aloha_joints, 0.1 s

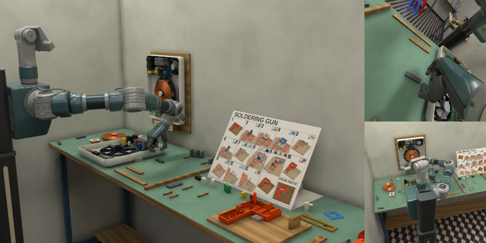R joints 94 34 -113 61 -60 106 27, 538 -241 41, 0 1 -100, -100 4 0, 13, tips 17 27 106, 17 67 107, 6 44 74, -10 40 66, -21 39 60. Torso joints 614. Base. Camera -513 -1762 605, 60 77 -22, 78 -62 -1
[1.637, 0.596, -1.971, 1.071, -1.049, 1.856, 0.470, 0.14, 0.017, 0.027, 0.106, 0.017, 0.067, 0.107, 0.006, 0.044, 0.074, -0.010, 0.040, 0.066, -0.021, 0.039, 0.060, 0.614, 0.000, 0.000, 0.000]

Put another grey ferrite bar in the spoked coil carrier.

[1.612, 0.588, -1.972, 1.058, -1.059, 1.833, 0.462, 0.14, 0.018, 0.027, 0.106, 0.017, 0.067, 0.107, 0.006, 0.044, 0.073, -0.010, 0.040, 0.066, -0.021, 0.039, 0.060, 0.614, 0.000, 0.000, 0.000]
